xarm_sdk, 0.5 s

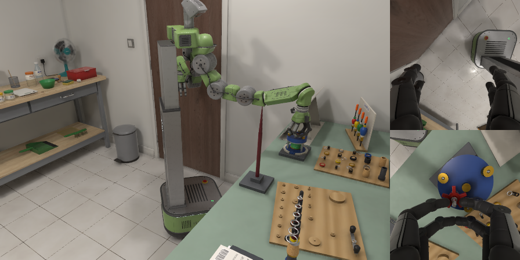R 527 -529 126, 0 0 -100, 99 13 0, 15, tips 19 -16 131, 18 15 132, -18 6 128, -18 -6 128. L 36 472 124, 0 0 -100, 0 -100 0, 126, tips 18 74 147, 18 -74 147, -18 -74 147, -18 74 147. Base. Camera -284 -1812 820, 16 90 -41, 98 -19 -3
right.set_servo_cartesian([527.2, -528.5, 125.9, 179.7, -0.2, 97.2])
right.set_gripper_position(102)
right.move_thumb(18.5, -15.7, 131.1)
right.move_index(18.4, 15.4, 131.7)
right.move_middle(-18.4, 6.3, 127.9)
right.move_ring(-18.4, -6.0, 127.9)
left.set_servo_cartesian([36.5, 471.8, 124.0, 180.0, 0.1, 0.0])
left.set_gripper_position(850)
left.move_thumb(18.4, 74.0, 146.6)
left.move_index(18.4, -74.1, 146.5)
left.move_middle(-18.4, -74.1, 146.5)
left.move_ring(-18.4, 74.1, 146.5)
base.move(0.0, 0.0, 0.0)

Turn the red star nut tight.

right.set_servo_cartesian([510.5, -525.5, 124.7, 180.0, -0.2, 57.2])
right.set_gripper_position(2)
right.move_thumb(18.5, -11.2, 128.5)
right.move_index(18.4, 6.9, 127.2)
right.move_middle(-18.4, 6.3, 127.5)
right.move_ring(-18.4, -6.1, 127.6)
left.set_servo_cartesian([36.8, 471.5, 124.1, 179.9, 0.1, 0.0])
base.move(0.1, 0.1, 0.0)
